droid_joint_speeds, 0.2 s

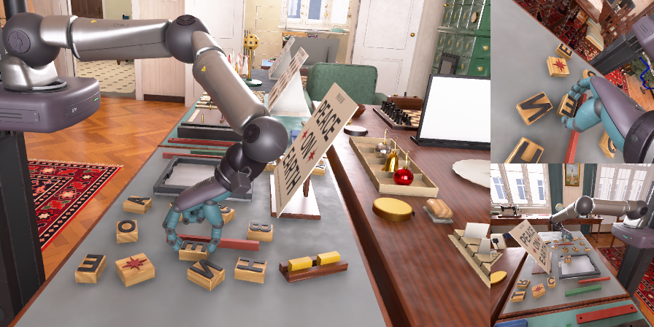R joints -1 87 -63 61 44 92 131, 476 -276 26, 0 0 -100, -100 5 0, 47, tips 15 17 124, 24 78 125, 6 78 125, -10 40 62, -21 39 57. Torso joints 728. Base. Camera 579 -901 434, -3 93 -36, 100 5 5

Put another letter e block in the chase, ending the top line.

[-0.11, -0.19, -0.07, 0.16, -0.13, 0.05, -0.15, 0.67, 0.000, 0.000, 0.000, 0.000, 0.000, 0.000, 0.000, 0.000, 0.000, 0.000, 0.000, -0.005, -0.002, 0.000, -0.006, 0.000, 0.000, 0.000, 0.00]
